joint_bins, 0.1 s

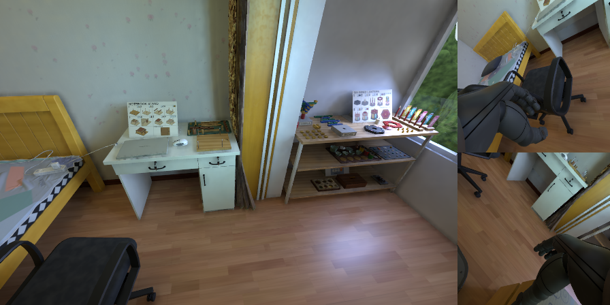R joints -24 38 -33 86 -10 -16 43, 220 -261 656, -9 -3 -100, 95 29 -9, 81, tips 13 -10 103, 18 89 104, 3 90 105, -11 90 102, -24 88 86. L joints -49 12 17 134 -7 -61 51, 226 372 872, 0 0 -100, -70 -72 0, 28, tips 13 -19 104, 20 -59 105, 5 -59 105, -8 -34 55, -18 -32 50. Torso joints 845. Base. Head 0 34. Camera 135 -1 1534, 83 0 -56, 0 -100 0

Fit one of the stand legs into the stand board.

128 128 128 128 128 128 128 255 128 128 128 128 128 128 128 128 128 128 128 128 128 128 128 128 128 128 128 128 128 128 88 128 128 128 128 128 128 128 128 128 128 128 128 128 128 128 128 137 132 127 128 128
